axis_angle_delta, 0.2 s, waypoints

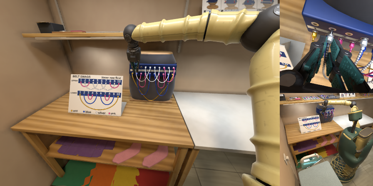R 828 -94 1122, 47 -13 -87, -27 -96 0, 12. Head -9 28. Camera 140 -15 1290, 87 -14 -47, -16 -99 0

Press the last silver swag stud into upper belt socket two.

position: 0.0 0.0 0.0; rotation: -0.34 -0.91 0.22 0.1; gripper: 0.0
